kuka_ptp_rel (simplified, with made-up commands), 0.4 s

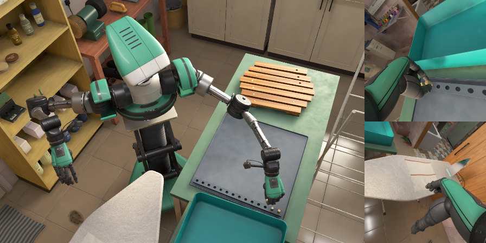R joints 106 110 -67 130 -85 82 -158, 346 -398 270, 0 0 -100, 100 0 0, 96, tips 15 -12 123, 21 106 124, 4 106 125, -12 107 122, -28 104 102. L joints 71 44 -47 60 65 -64 -5, 679 356 87, 0 0 -100, -98 20 -1, 1, tips 15 -35 124, 16 -58 125, 6 -44 71, -10 -40 63, -21 -39 57. Torso joints 263. Base. Camera 1209 -134 1449, -62 16 -77, 32 95 -6

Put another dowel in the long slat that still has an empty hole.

R: PTP_REL {A1 0.09, A2 0.10, A3 0.13, A4 0.22, A5 0.07, A6 0.11, A7 0.12}
L: PTP_REL {A1 -0.14, A2 0.24, A3 0.08, A4 0.30, A5 0.10, A6 0.01, A7 0.05}
L: GRIP(0.0)
SET_base({forward -23.9, left 26.8, turn_left 4.29})
